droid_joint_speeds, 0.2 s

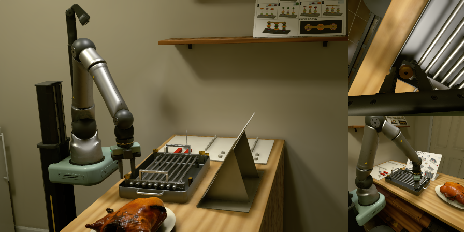R joints 54 16 18 126 -8 39 -156, 353 -237 84, 0 0 -100, 80 60 0, 35. Torso joints 496. Base. Camera 1052 -1711 690, -31 92 -23, 95 31 -4

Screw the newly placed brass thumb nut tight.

[0.00, 0.01, 0.00, 0.00, -0.01, -0.01, 0.01, 0.96, 0.000, 0.000, 0.000, 0.00]
